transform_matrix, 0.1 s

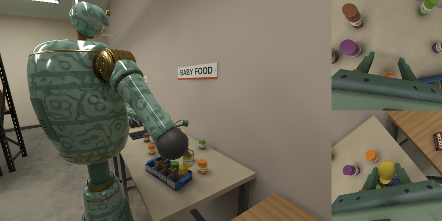R 312 -314 1018, 41 -40 -82, -71 -71 -1, 46. L 470 65 962, 50 -21 -84, -37 -93 1, 65. Base. Camera -264 -731 1388, 71 68 -21, 68 -73 -5
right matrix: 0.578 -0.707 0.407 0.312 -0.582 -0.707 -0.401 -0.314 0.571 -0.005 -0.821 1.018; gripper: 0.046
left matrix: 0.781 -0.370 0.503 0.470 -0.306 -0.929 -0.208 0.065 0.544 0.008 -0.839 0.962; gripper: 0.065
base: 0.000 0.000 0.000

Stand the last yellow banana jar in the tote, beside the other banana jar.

right matrix: 0.547 -0.749 0.375 0.270 -0.617 -0.663 -0.423 -0.288 0.565 0.000 -0.825 1.015; gripper: 0.036
left matrix: 0.804 -0.271 0.529 0.496 -0.223 -0.963 -0.155 0.112 0.551 0.007 -0.834 0.962
base: 0.000 0.000 0.001
